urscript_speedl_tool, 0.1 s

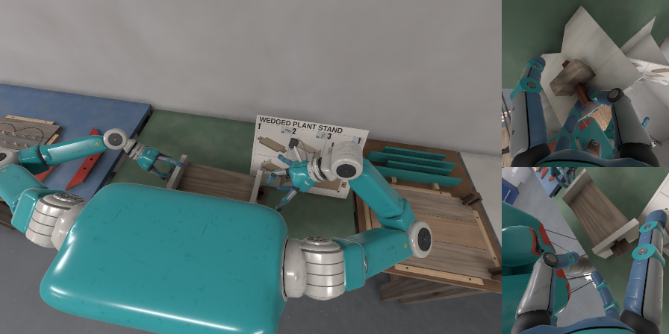R 85 577 343, -68 72 12, 72 69 -9, 30, tips 0 -22 123, 95 0 110, 0 21 123, -93 0 111. L -276 728 481, 73 66 -17, 21 2 98, 5, tips 0 13 122, 76 0 121, 0 -5 122, -76 0 121. Base. Camera 878, 2 82 57, 100 -2 0

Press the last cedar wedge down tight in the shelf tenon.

speedl(in_tool([0.000, 0.000, 0.000, 0.00, 0.00, 0.00]), a=5) # right
rq_move(194) # right
set_thumb([0.000, 0.000, 0.000]) # right
set_index([0.000, 0.000, 0.000]) # right
set_middle([0.000, 0.000, 0.000]) # right
set_ring([0.000, 0.000, 0.000]) # right
speedl(in_tool([0.000, 0.000, 0.000, 0.00, 0.00, 0.00]), a=5) # left
rq_move(255) # left
set_thumb([0.000, 0.000, 0.000]) # left
set_index([0.000, 0.000, 0.000]) # left
set_middle([0.000, 0.000, 0.000]) # left
set_ring([0.000, 0.000, 0.000]) # left
set_base([0.000, 0.000, 0.00])
